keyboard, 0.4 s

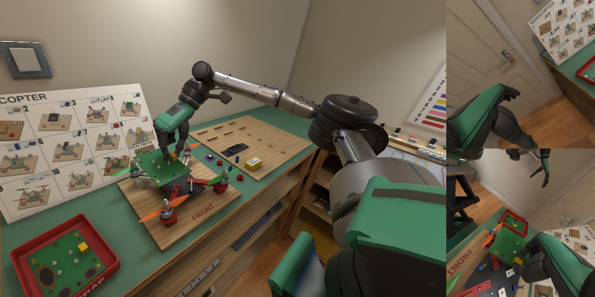R -107 286 414, -2 100 -3, -73 -4 -68, 0, tips 15 37 124, 16 60 125, 7 45 63, -10 43 55, -22 42 51. L -464 217 -38, -1 100 1, 71 1 -71, 96, tips 15 12 123, 21 -106 124, 4 -106 125, -13 -107 122, -28 -104 102. Base. Head -46 26. Camera 1302, 5 52 85, 99 -10 0

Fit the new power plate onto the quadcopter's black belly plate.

R> a3 f12 k1 j1
